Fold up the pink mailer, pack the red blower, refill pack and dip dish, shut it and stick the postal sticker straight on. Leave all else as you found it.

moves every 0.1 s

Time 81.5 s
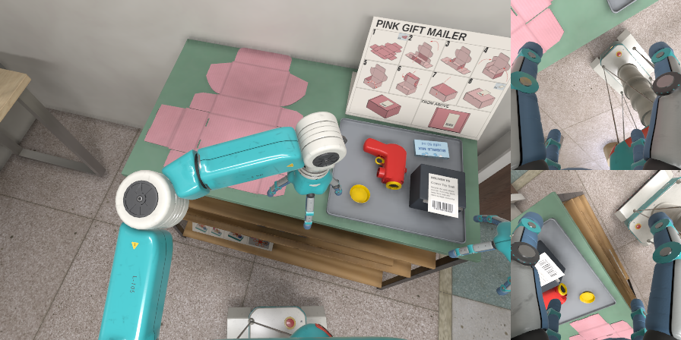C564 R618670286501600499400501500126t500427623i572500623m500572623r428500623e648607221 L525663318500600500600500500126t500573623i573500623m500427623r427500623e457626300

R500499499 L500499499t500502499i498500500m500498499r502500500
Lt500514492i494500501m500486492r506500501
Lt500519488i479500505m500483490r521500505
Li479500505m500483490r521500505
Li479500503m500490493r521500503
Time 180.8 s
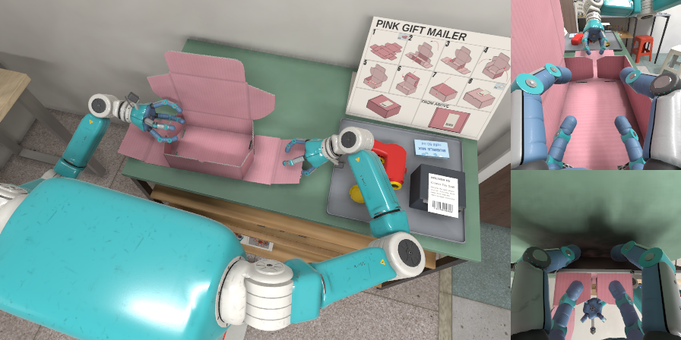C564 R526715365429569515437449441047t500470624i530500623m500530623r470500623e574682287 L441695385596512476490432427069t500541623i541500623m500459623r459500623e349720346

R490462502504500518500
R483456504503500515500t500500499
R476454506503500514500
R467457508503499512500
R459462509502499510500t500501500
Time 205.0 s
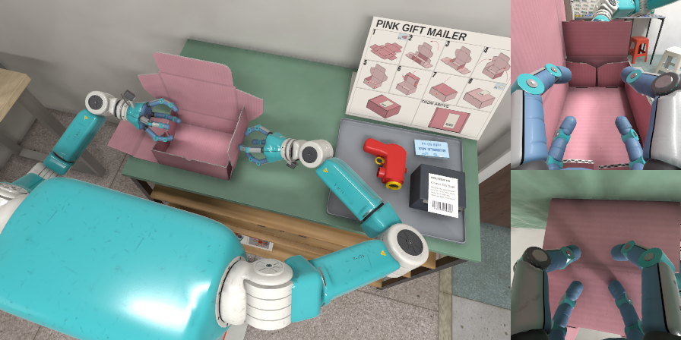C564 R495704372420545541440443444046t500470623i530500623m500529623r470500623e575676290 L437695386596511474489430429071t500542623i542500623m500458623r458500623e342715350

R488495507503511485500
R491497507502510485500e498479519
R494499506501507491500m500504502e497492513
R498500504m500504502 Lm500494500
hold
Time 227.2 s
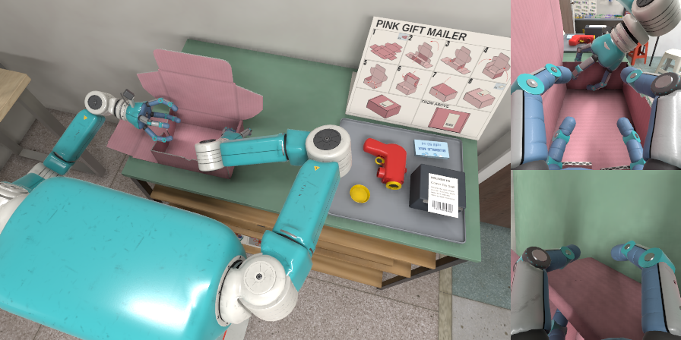C564 R489715382533571562433564462056t500469623i530500623m500539623r470500623e539656338 L437694386596510474488429430072t500542623i542500623m500457623r455500623e342715350

Rm500491498 Lm500501500r502500500
R501504500502501498500m500490498 Lr502500500
R501508501503500497500 Lr502500500
R501511501503500496500 Lm500501500r502500500
R502514501503501496500 L500500500
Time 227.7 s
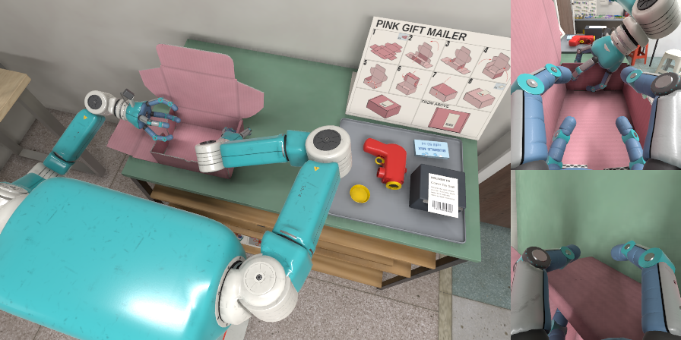C564 R489715383533570563434565462056t500469623i530500623m500538623r470500623e539656338 L437694386596510474488430430071t500542623i542500623m500458623r458500623e342715350

R502515501m500490499
R502514501504502496500
Rm500490499
hold
R503512501t500497500i503500500m500494499r497500500
R502507501503503497500m500495499
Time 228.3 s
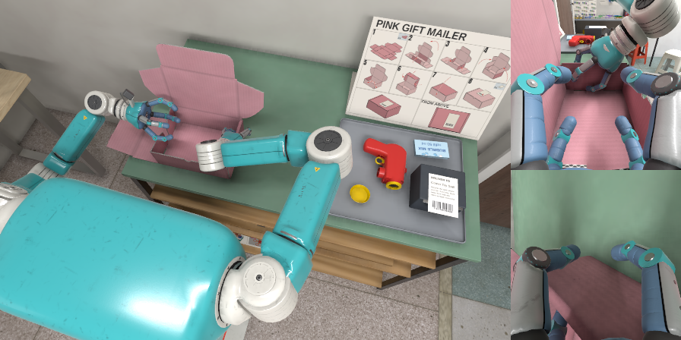C564 R488716383532572562434564460054t500469623i530500623m500537623r470500623e539656338 L437694386596510474488430430070t500542623i542500623m500458623r459500623e342715350

R502501500502504498500m500496499
R502499500503503497500 Lm500500501r499500500
Rm500497499
hold
Rm500496499
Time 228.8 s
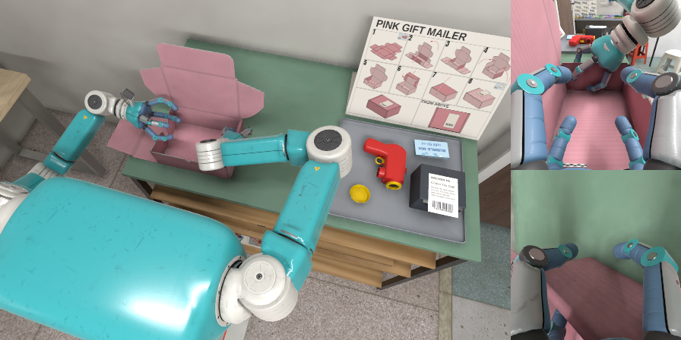C564 R489715382533572562433564462059t500467623i533500623m500539623r467500623e539656338 L437694386596510474488429430070t500542623i542500623m500458624r459500623e342715350

R500501500m500496499
Lm500500499
Rt500496500i504500500m500500499r496500500
R499502500501501499500m500501500
R499502500501501500500m500502500
hold
R499502500m500502501
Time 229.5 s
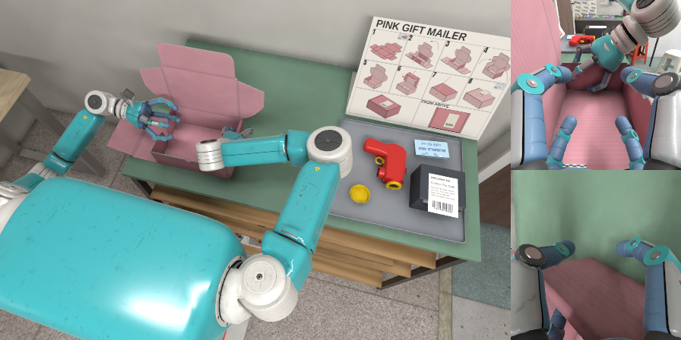C564 R489715382533572562433563462065t500463623i536500623m500541623r464500623e539656338 L437694386596510474488429430070t500542623i542500623m500459623r458500623e342715350

Rm500503501
Rm500503500 Lm500499500
hold
hold
Rm500501500
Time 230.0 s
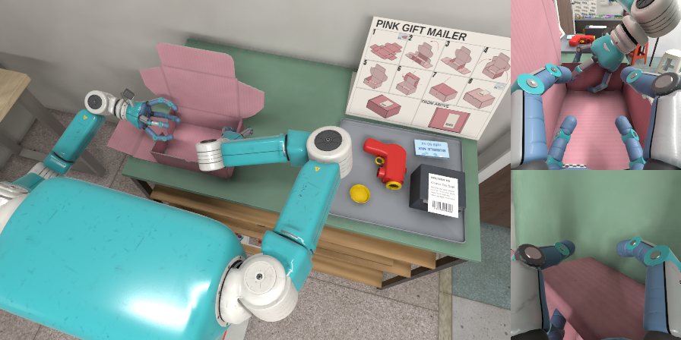C564 R489715382533572562433563462068t500463623i537500623m500544623r463500623e539656338 L437694386596510474488429430070t500542623i542500623m500459623r458500623e342715350

R499504500502501499500
R499507501503501498500 Lm500498500
R499510501503500497500
R500514501503500496500
R500515501
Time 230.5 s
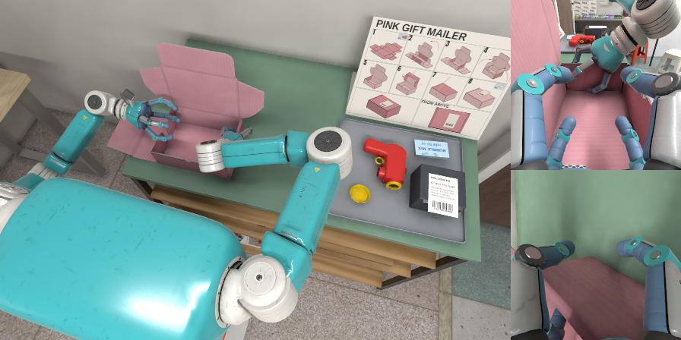C564 R489715383532571563434564462069t500463623i537500623m500545623r463500623e539657338 L437694386596510474488430430071t500542623i542500623m500458623r458500623e342715350

R500515501504502497500
hold
hold
R501515502505502495500t500505500i495500500r505500500 Lm500500501r499500501
R501515502505502494500
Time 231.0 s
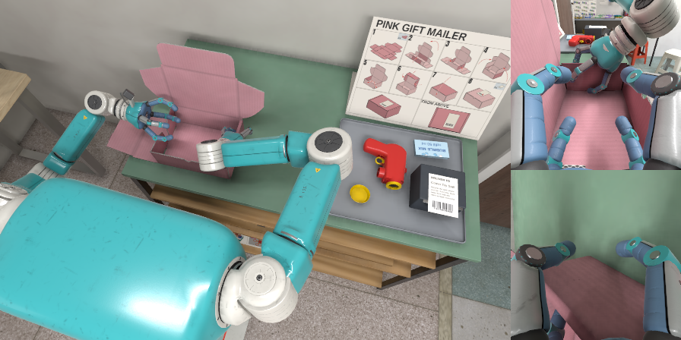C564 R489716383532572562433563461067t500465623i535500623m500545623r465500623e539657337 L437694386596510474488430430072t500542623i542500623m500457623r458500624e342715350

R501515502505502493500t500506500i495500500r505500500 Lm500501500
R501516502506502493500t500504499i494500499m500493500r506500499
Rt500513495i480500492m500477495r520500492
R501517502506502494500t500522490i468500484m500463488r532500484 Lr501500499
Rt500520491i472500485m500465487r528500485
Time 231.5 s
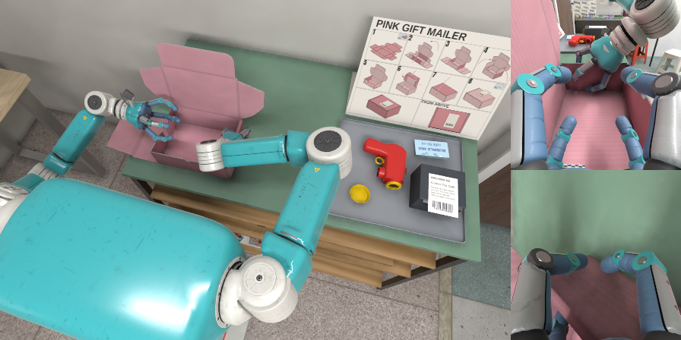C564 R488716383532572562435564459043t500480619i516500617m500536622r478500620e539656338 L437694386596510474488430430070t500542623i542500623m500458623r458500624e342715350

Rt500490504i514500506m500494501r492500503
Rm500496502r487500504
Ri528500512r485500505
Ri513500504m500494501r492500502
Ri504500501m500493500r499500500 Lr499500500
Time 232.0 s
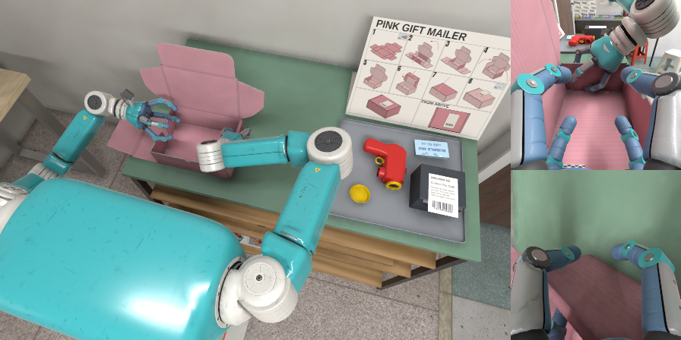C564 R488716383531571563435564459052t500470623i530500623m500535624r468500623e539656338 L437694386596510474488430430070t500542623i542500623m500458623r459500623e342715350

Ri500500499m500492499r502500499
Rm500491499
Rm500490499
Rm500489498r501500500 Lr499500500
hold
Rm500488498 Lr498500500
Rm500487497
hold
Rm500486497
Rm500485497
Rt500498500i502500500m500487497r498500500
Lr499500500
R503517502t500498500m500487496
R503518502
R503518502507505493500
hold
Rm500487496
hold
Lr500500499
Rm500486496 Lr500500499
Lr500500499
Lr499500501
Lr499500501
hold
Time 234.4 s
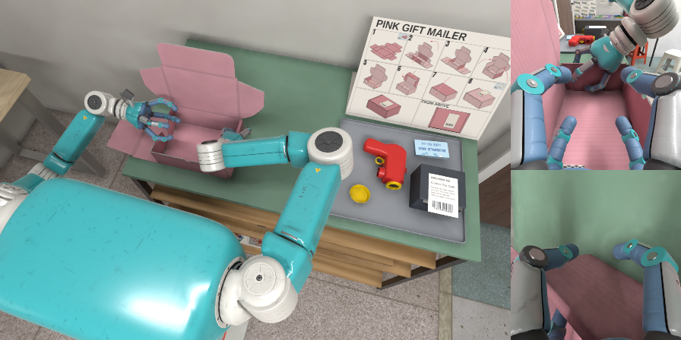C564 R488716383530572563434563459053t500467623i532500623m500533623r468500623e540657337 L437694386596510474488430430070t500542623i542500623m500458623r458500623e342715350

hold
hold
Rm500485496
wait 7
R503507500504505494500m500484496e487504506
R502498499501506496500 Lr501500500
R501494500503506497500
R498493501505504499500
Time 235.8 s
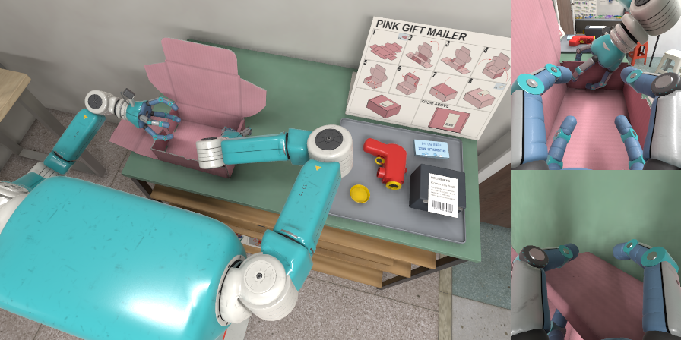C564 R488715382532573560433562460050t500467623i532500623m500531623r468500623e539655338 L437694387596510474488429430070t500542623i542500623m500458623r459500623e342715350

Rm500487496 Lr499500500
Rm500490496
Rm500497498
Rm500501500
Rm500503501
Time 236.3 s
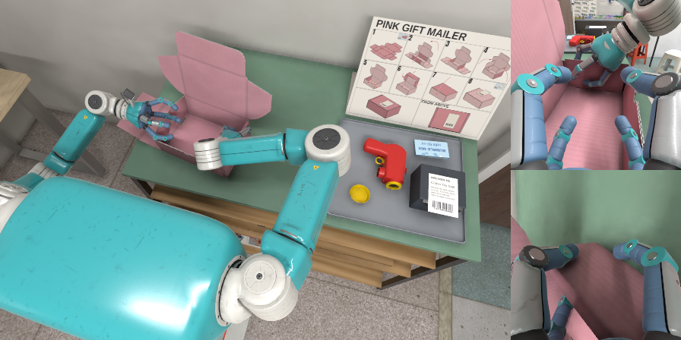C564 R488714383533571562432564463041t500467623i532500623m500522620r468500623e538656338 L437694386596510474488429430070t500542623i542500623m500458623r459500623e342715350

Rm500505501
Rm500506501
R499499499m500506502 Lr499500500
R499499498m500506502
R498498497m500506502
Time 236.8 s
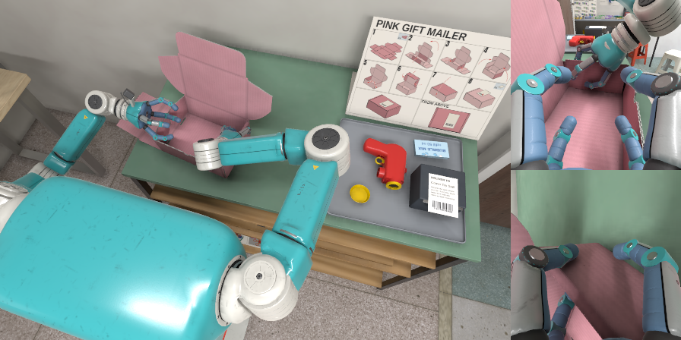C564 R488714383534571562432564463048t500467623i532500623m500528622r468500623e538656338 L437694386596510474488429430070t500542623i542500623m500458623r459500623e342715349

Rm500505501 Lr499500499
Rm500504501 Lr499500500
Rm500503500
hold
Rm500502500 L500496500500501500500
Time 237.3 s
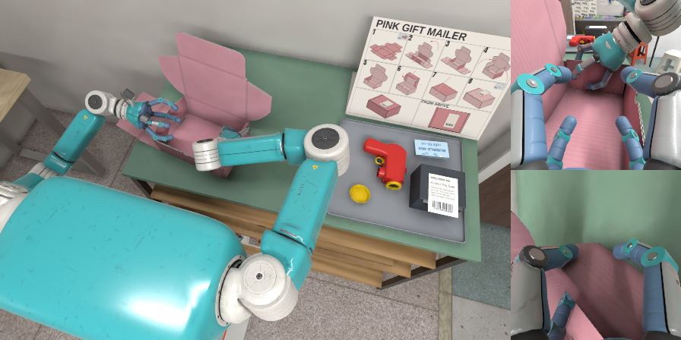C564 R488714382534571562432564464053t500467623i532500623m500534623r468500623e538656338 L437694386596510474488429430070t500542623i542500623m500458623r458500623e342715349

L502489503500503500500r501500500
Rm500501500 L504486509500506500500
L509491518500511500500
Rm500500501 L511499521500514500500
Rm500499500 L508507516500511500500
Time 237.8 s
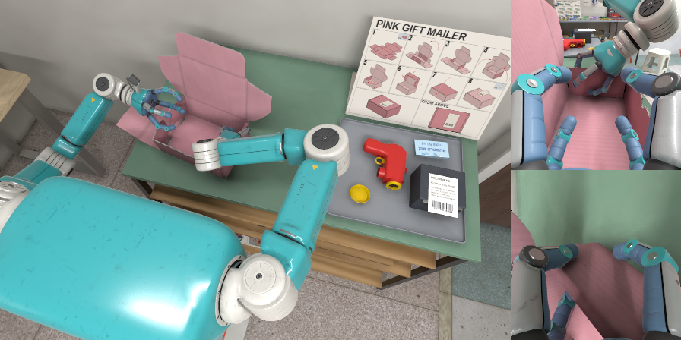C564 R487714382534571562432564464054t500467623i532500623m500534623r468500623e538656338 L440690392592510461479429433070t500542623i542500623m500458623r458500623e350709361

R500499499 L504512507500506500500
L501510502
Rm500499500 L500507500
L500506499
Rm500498500 L500505499
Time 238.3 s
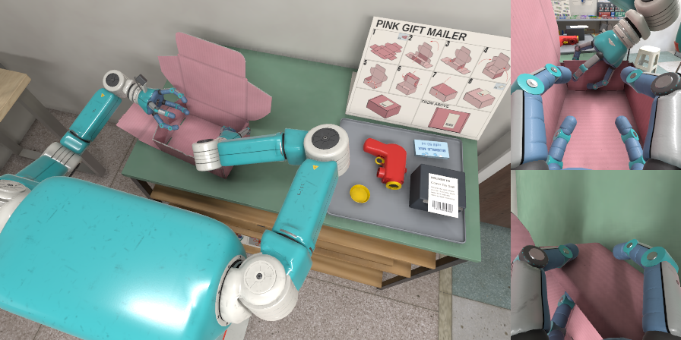C564 R488714382534571562432564463053t500467623i532500623m500534623r468500623e538656338 L442696395588509454473429435070t500542623i542500623m500458623r458500623e354708362

hold
L499500499
hold
hold
hold
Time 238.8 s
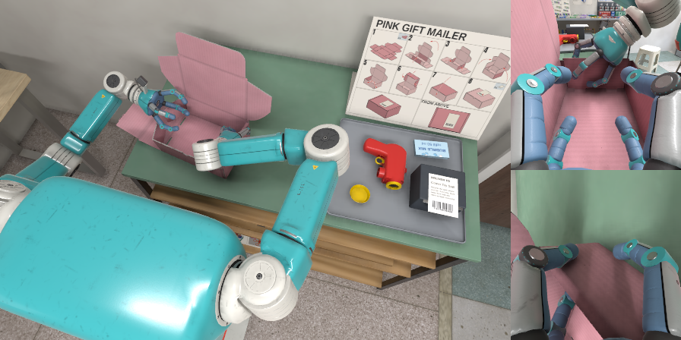C564 R488714382534571562432564463053t500467623i532500623m500533623r468500623e538656338 L442697395588509454474429435070t500542623i542500623m500458623r458500623e354709362

L499488499t500506500i506500500m500494500r494500500
Rm500498499 L498479500t500514500i515500500m500485500r486500500
L496477501t500521500i522500500m500478500r478500500
L494481502t500519500i520500500m500480500r480500500
Rm500498500 L492487503i513500499r487500499
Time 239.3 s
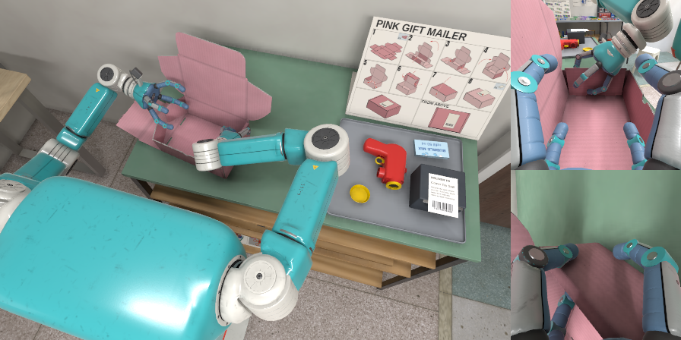C564 R488714382534571562432564463053t500467623i532500623m500533623r468500623e538656338 L440689396588510454474429434103t500559624i558500624m500442624r442500624e352706364

Rt500500501 L490494503
L490498504
L490499504
L491499504
Rt500501499 L491500503
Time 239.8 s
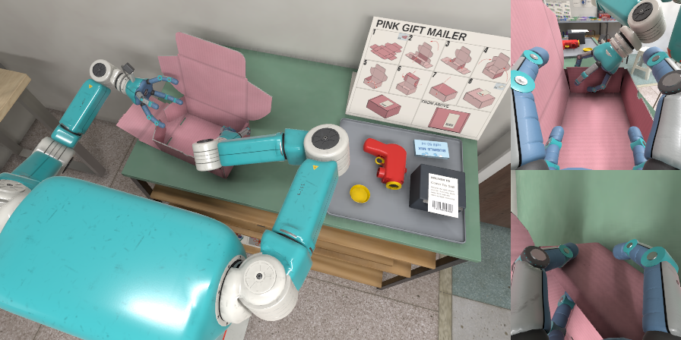C564 R488714382534571562432564463053t500467624i532500623m500533623r468500623e538656338 L435687398588510454474429435120t500567623i567500623m500434624r434500623e350704365

L493502502
L496505501
L498506501
Rm500498499 L499507500
L499507499
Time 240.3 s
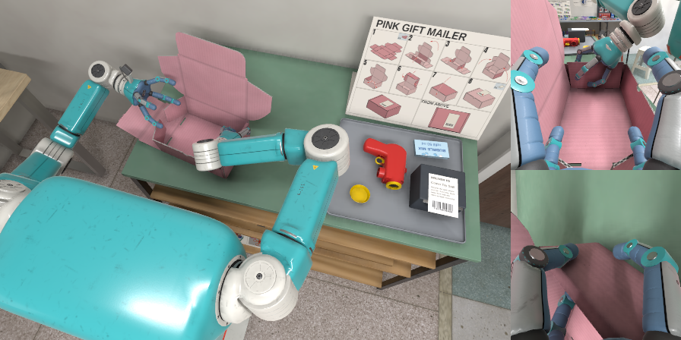C564 R488714382534571562432564463052t500467623i532500623m500533623r468500623e538656338 L433690399588509454474429435120t500567623i567500623m500434624r434500623e349705364

L500506499
L500506499
Rm500498500 L500508499m500499499
Lr495500499
Lm500494498r493500498
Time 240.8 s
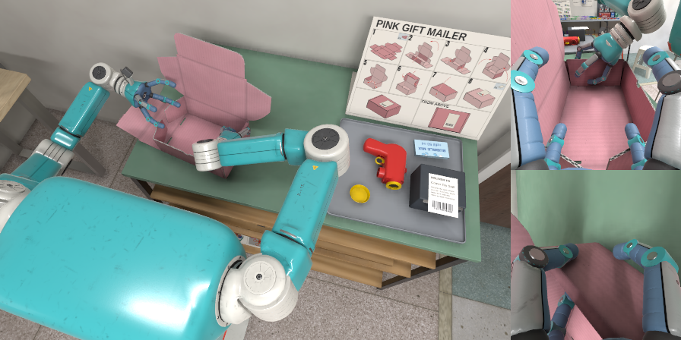C564 R488714382534571562432564464052t500467623i532500623m500533623r468500623e538656338 L433692399588509454473430434115t500567623i567500623m500439625r439500625e349705364

Lm500492498r490500498
Lm500490497r489500497
Lm500489497r488500497
R501499499500503500500 Lm500489496r488500496
R502499498500506499500 Lm500488496r487500496
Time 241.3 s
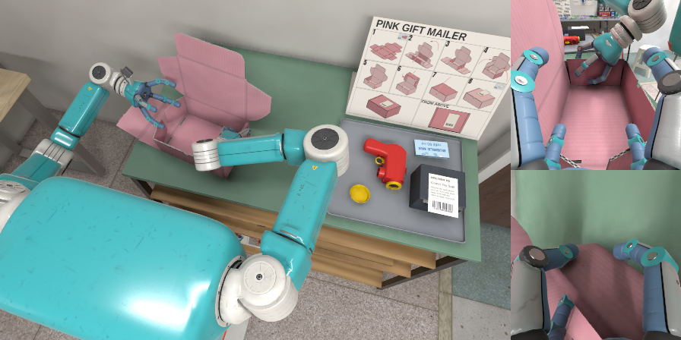C564 R488714382534571561432564465052t500467623i532500623m500532623r468500623e537656339 L433692399588510454474430434116t500567623i567500623m500438625r438500625e349705364

R502498498500507499500 Lm500488495r487500495
R502498498499507499500 Lm500487495
R502499498499507499500 Lr487500494
R502499498500507498500 Lm500488495r487500494
R502498498500507498500 Lm500488495r486500494
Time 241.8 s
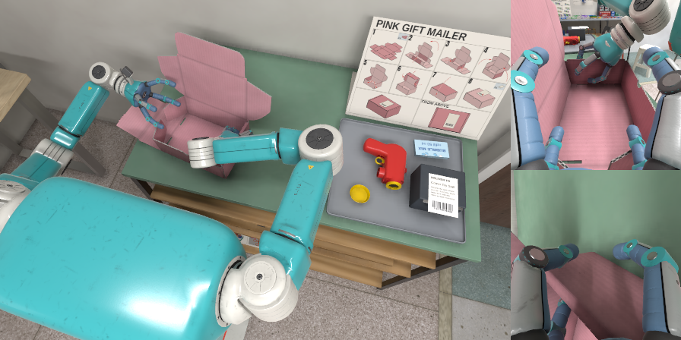C564 R489714381543571556429565473052t500468623i532500623m500533623r468500623e535657340 L433692399588510454474430434120t500567623i567500623m500434623r436500624e349705364

R501499498500507499500
R501503499500504498500 Lm500492497
R500507500501502497500 Lm500497499r484500494
R500510501501501497500 Lm500500501
R500513501501501496500 L500506498m500503501r483500493
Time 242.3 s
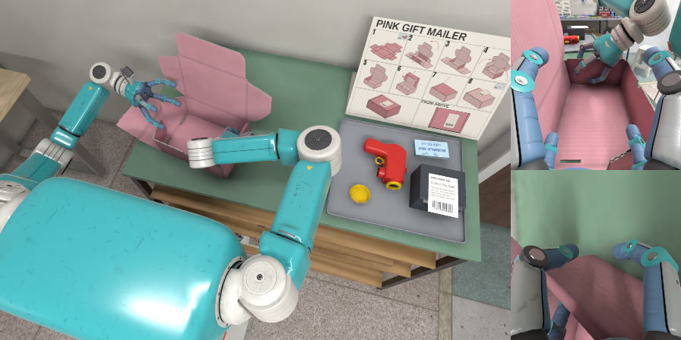C564 R490714380546570554428565476053t500468623i532500623m500534623r468500623e534658340 L433692399588510454474429435126t500567623i567500623m500424620r437500624e349705364

R501513501 Lm500506503r482500493
Rm500497500 Lm500507503
R501512501 Lm500506502r481500492
Lm500504501
Lr481500492
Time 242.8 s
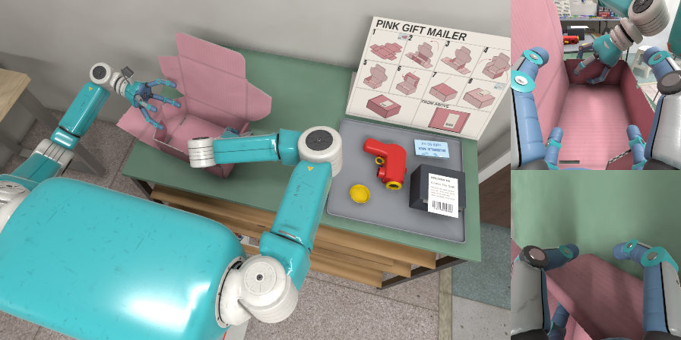C564 R490715380544572554428564474051t500468623i532500623m500532623r468500623e535659340 L433692399588510454474429435121t500567623i567500623m500432623r436500624e349705364

Lr481500491
Rm500499500 Lr480500491
R502509501504504498500
R503507500505504501500 Lr480500491
R503504500505504502500
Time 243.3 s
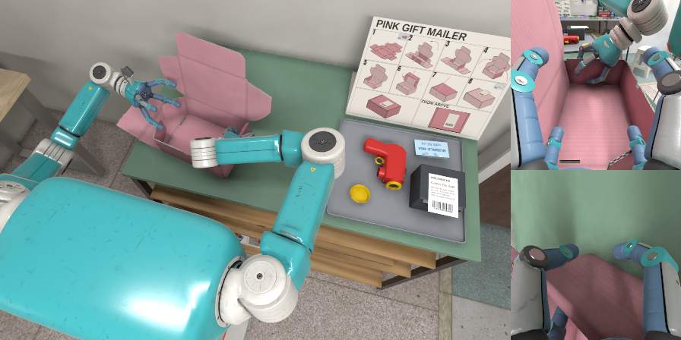C564 R490715380542573555425561476050t500468623i532500623m500531623r468500623e536659339 L433692399588510454474429435120t500567623i567500623m500433623r435500624e349705364

R503501500505503503500e502499499 Lr480500491
R502498499505502504500m500501501 Lr480500491
R502497499505502504500
R502501500 Lr480500491
R502506500502500498500
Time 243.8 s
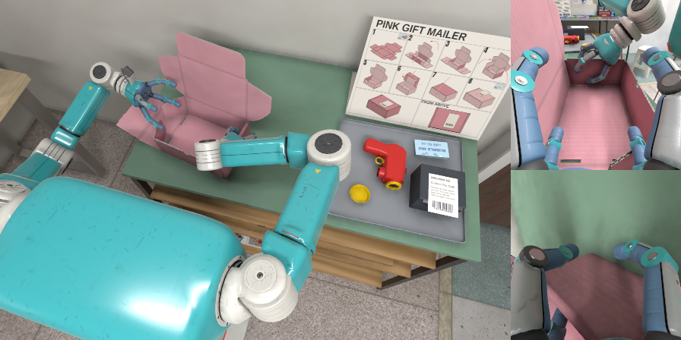C564 R490715380537573558419556482052t500468623i532500623m500533624r468500623e539659337 L433692400588510454474429435120t500567623i567500623m500433623r434500623e349705364

R502510500502499497500
R503512500502499497500 Lr481500491
R503513499m500499499
hold
Lr484500492
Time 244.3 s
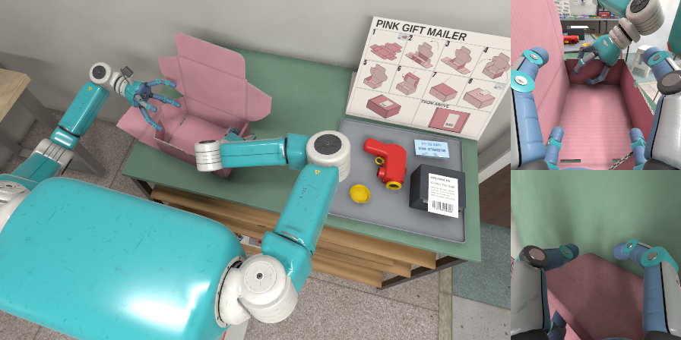C564 R490716380537573558420556481052t500468623i532500623m500532623r468500623e539660337 L432692399588510454474429435120t500567623i567500623m500433623r430500623e349705364

Lr485500492
Rt500503500i497500500r503500500 Lr486500493
R504511500503500495500t500506499i492500498m500492498r509500498
R505511500t500513496i481500494m500481494r519500493 Lr486500493
Rt500517493i475500489m500473489r526500488 Lr487500494
R506511499t500496501i505500502m500499501r495500502
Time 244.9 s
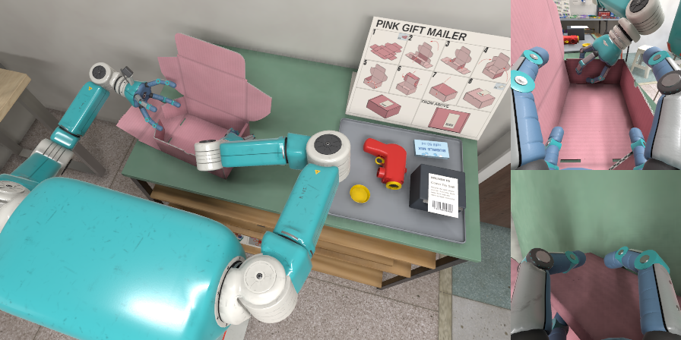C564 R490716380536573558420556480033t500480620i516500618m500527622r478500620e539660337 L432692399588510454474429435120t500567623i567500623m500434623r431500623e349705364

R507512499r490500504 Lr487500494
R508513499504502494500m500504502r488500504 Lr488500494
R507514499m500503501r493500501
R506515499r499500500 Lr488500495
Rr502500499 Lr488500495
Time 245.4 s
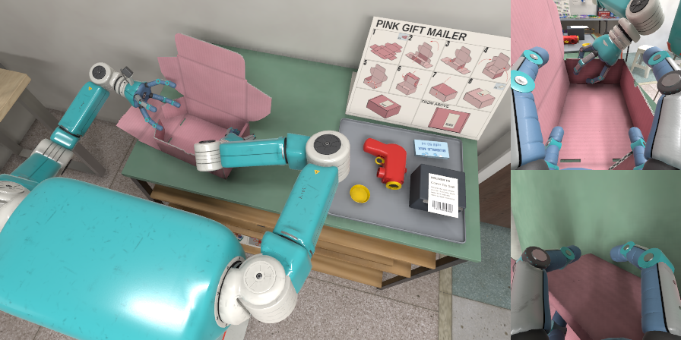C564 R490716380538573558420557481047t500470623i529500623m500531624r468500624e539660337 L432692399588510454474429435120t500567623i567500623m500434623r432500623e349705364

hold
R506515500m500499500 Lm500499500
hold
hold
R507515499506500497500 Lr489500495
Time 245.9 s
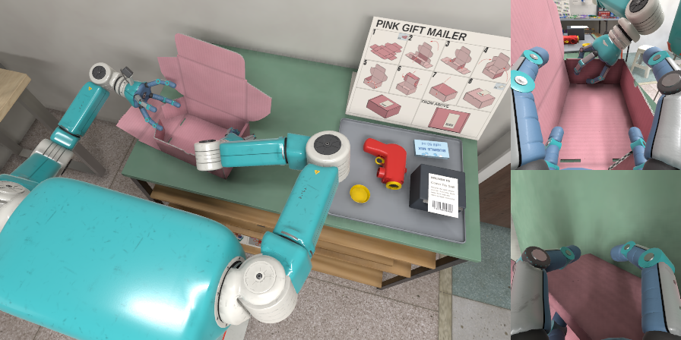C564 R490716380537573557420556481048t500470623i529500623m500531624r470500623e539660337 L432692399588510454474429435120t500567623i567500623m500433623r433500623e349705364

R507515499506500499500m500498499 Lr489500496
R508516499506500499500
R509516498506500498500
R509516498506499497500m500498500
hold
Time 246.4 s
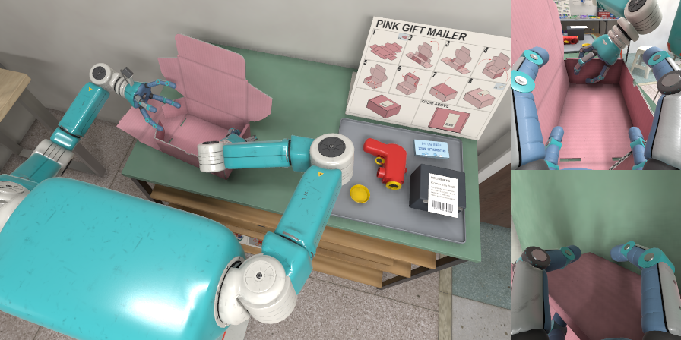C564 R491716380534573559417553483047t500470623i529500623m500530623r470500623e541661336 L432692399588510454474429435120t500567623i567500623m500433623r432500623e349705364

Rm500498500
Lr490500496
R507516500
hold
hold
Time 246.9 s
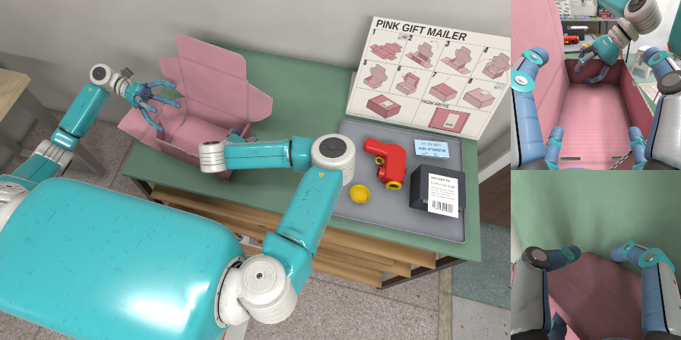C564 R491717379534574559417553482046t500470623i529500623m500529623r470500623e542661336 L433692399588509454474429435120t500567623i567500623m500433623r433500623e349706364

R504512501504500496500 L501490500502500502500t500504500i504500500m500495499r486500495
R501508501504500497500 L498479501504500506500m500494499
R501507502 L484483508507500511500m500496500r495500499
Rm500500499 L470499515509500516500m500499500r506500503
Rm500501500 L475517513509500518500r509500504
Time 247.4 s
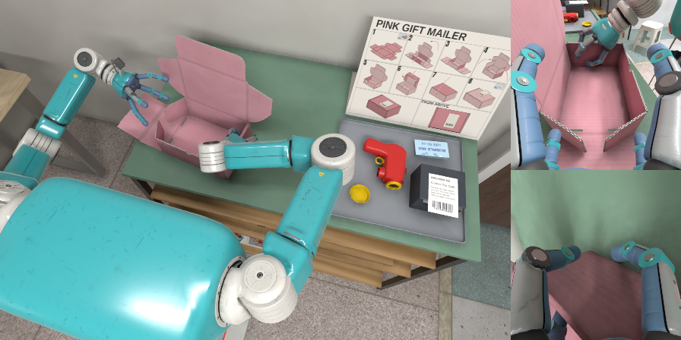C564 R491716380534573559417553482045t500470623i529500623m500528623r470500623e542661336 L424689403584532457488432427126t500571623i571500623m500428623r424500621e343697368

R502508501503500497500 L490530505508501517500
L509530496506501513500
L524522489505500508500
L534511484503500504500
L537504482501500502500
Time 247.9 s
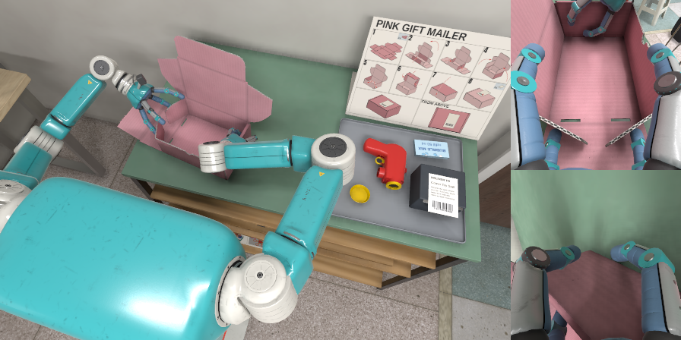C564 R491716380533573559417553482046t500470623i529500623m500529623r470500623e542661336 L432701399577550459499438422126t500571623i571500623m500429623r429500623e345696369

L535501483
L534500483m500501501
L533499483m500502501
L530499486500500500500r502500500e520506501
L521500497
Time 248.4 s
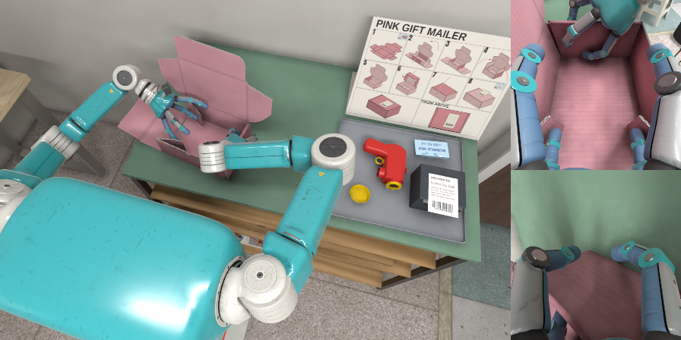C564 R491716380533573559417553482046t500470623i529500623m500529623r470500623e542661336 L450702390576551459500438422126t500571623i571500623m500429623r429500623e355699371

L511500507r501500500
L502500502m500501500
L495500492
L492499487
L492499489m500499500r499500500
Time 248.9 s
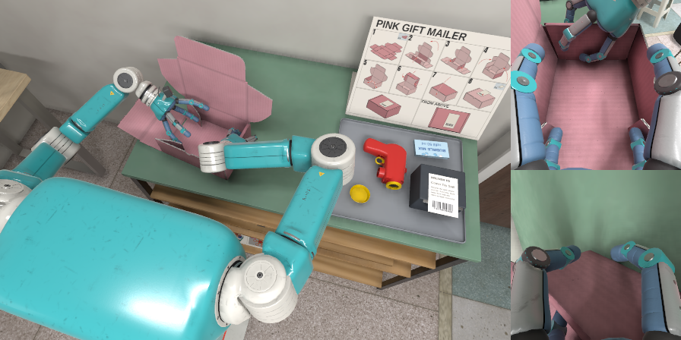C564 R491716380533573559417553482046t500470623i529500623m500529623r470500623e542661336 L450702388576551460500438422126t500571623i571500623m500431623r431500623e355700370

L490499503
L485499518m500499500r498500500
L475497523
L466495521m500498499
L463489519
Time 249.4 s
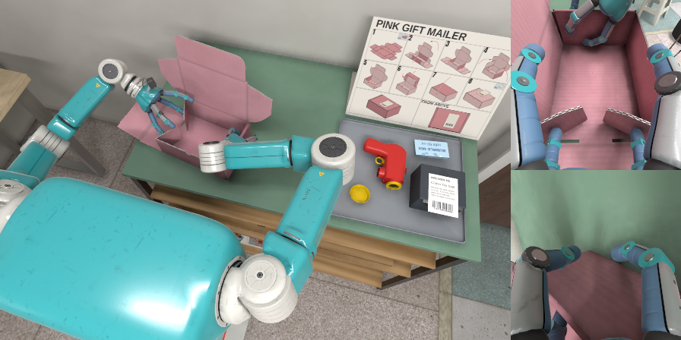C564 R491716380534573559417553482046t500470623i529500623m500529623r470500623e542661336 L437700396576550460500438422126t500571623i571500623m500429623r429500623e348697370

L465481518m500499500
L470470516
L476466513
L486477508m500501500
hold
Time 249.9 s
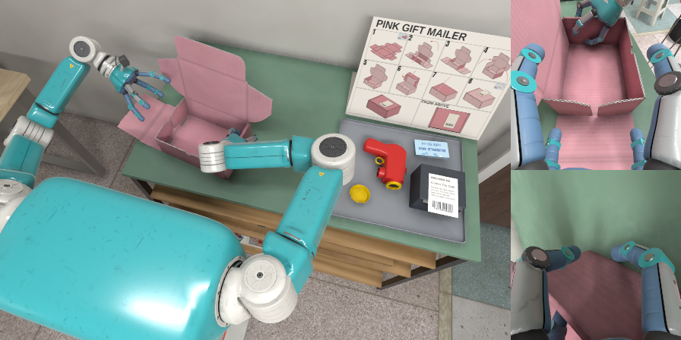C564 R491716380533573559417553482046t500470623i529500623m500529623r470500623e542661336 L424687402576550460499438422126t500571623i571500623m500429623r429500623e341689373

L500499500
hold
L499499501498498501500t500496500i496500500m500504500r504500500
L493497504491491508500t500488500i488500500m500512500r512500500
L486495507483483515500i488500500
L482494508480479519500t500491500i489500500m500511500r510500500
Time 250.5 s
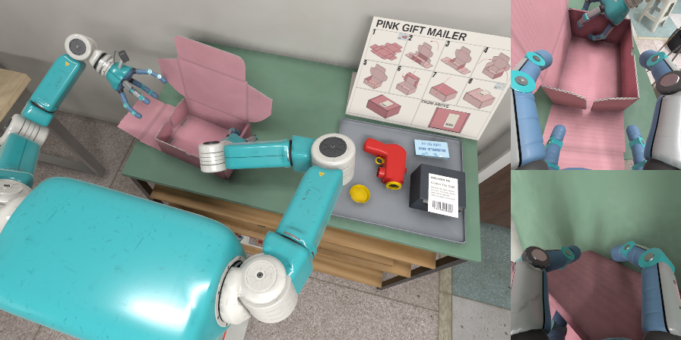C564 R491716380533573559417553482046t500470623i529500623m500529623r470500623e542661336 L421686404575554463517429432108t500561624i561500623m500439624r439500624e338686373

L482494508479479519500t500494500i489500500m500511500r510500500
L484494507479479518500t500495500i489500500m500511500r511500500
L485496507480478518500t500495500i489500500m500511500r511500500
L487499506482476518500t500494500i489500500m500511500r511500500
L489501506483475518500t500493500i488500500m500511500r511500500
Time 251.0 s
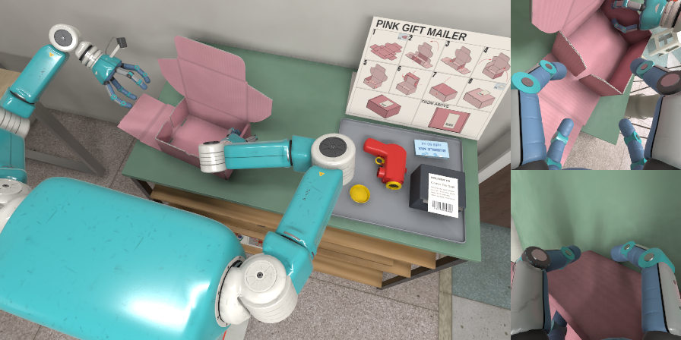C564 R491716380533573559417553482046t500470623i529500623m500529623r470500623e542661336 L412685408569566470563425478085t500552624i546500623m500454623r453500624e331676373

L490503505484475518500t500492500i488500500m500512500r511500500e493489499
L492504505485474518500t500491500i488500500m500512500r512500500
L492504504485473517500t500492500i495500500m500505500r507500500
L492504504485473517500t500489500i495500500m500506500r506500500
L492504505485474518500t500491499i499500499m500502499r502500499
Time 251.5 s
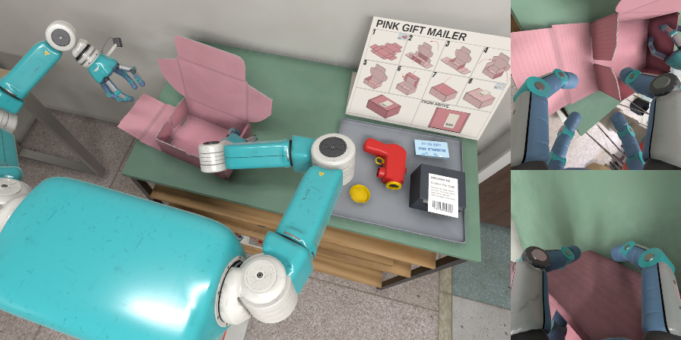C564 R491716380533573559417553482046t500470623i529500623m500529623r470500623e542661336 L407687410559578479580448529061t500541624i533500623m500467624r466500624e328669373

L493505505484474517500t500491497i484500495m500516495r516500495
L492506505484473515500t500497500i498500500m500502500r502500500
L491507505483472513500t500494499i492500498m500508498r509500498
L491507505482472511500t500484495i482500492m500518492r519500492
L491508505482472509500t500499500i501500500m500499500r501500500
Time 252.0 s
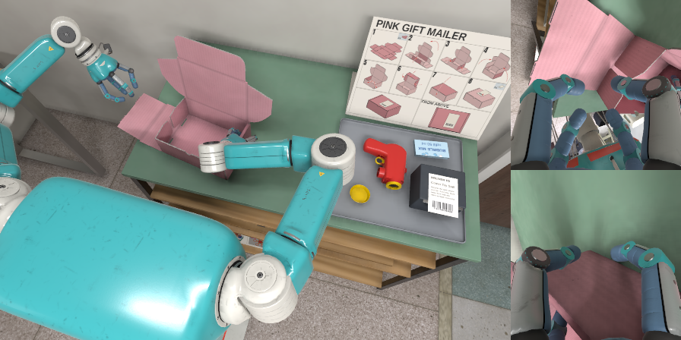C564 R491716380533573559417553482046t500470623i529500623m500529623r470500623e542661336 L402692412545587478558490581034t500527621i521500620m500479620r479500620e329664375

L491508505482471506500t500504502i509500503m500490503r491500503
L490509505482470505500m500485505
L490509505482470505500
L490511506481471505500
L490516506482472504500
